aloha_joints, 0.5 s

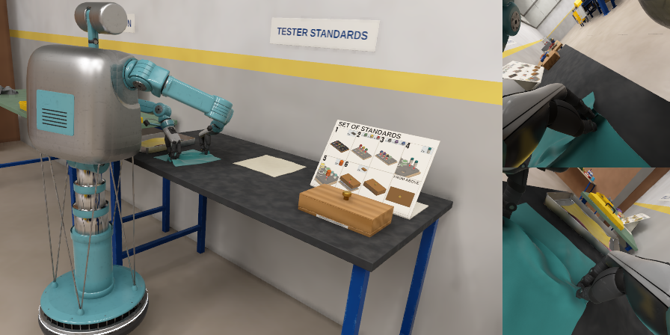R joints 52 60 -64 88 101 -52 -56, 465 -293 18, 0 0 -100, 37 93 0, 0, tips 15 39 125, 21 51 126, 4 54 126. L joints 65 -13 -93 73 79 -52 -31, 283 -221 21, 0 -1 -100, 37 93 -1, 0, tips 15 -38 125, 22 -52 126, 4 -52 127. Torso joints 349. Base. Camera -1222 -1170 548, 89 33 -30, 37 -93 8
[1.134, -0.220, -1.621, 1.279, 1.373, -0.909, -0.539, 0.00, 0.015, -0.038, 0.125, 0.022, -0.052, 0.126, 0.004, -0.052, 0.127, 0.903, 1.045, -1.117, 1.542, 1.754, -0.911, -0.984, 0.00, 0.015, 0.039, 0.125, 0.021, 0.051, 0.126, 0.004, 0.054, 0.126, 0.349, 0.000, 0.000, 0.000]

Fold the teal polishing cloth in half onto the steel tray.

[1.203, -0.204, -1.589, 1.378, 1.381, -0.955, -0.448, 0.00, 0.018, -0.069, 0.111, 0.020, -0.033, 0.117, 0.005, -0.042, 0.121, 0.985, 1.088, -1.127, 1.601, 1.774, -0.963, -0.923, 0.00, 0.018, 0.069, 0.112, 0.019, 0.031, 0.116, 0.005, 0.043, 0.120, 0.349, 0.000, 0.000, 0.000]
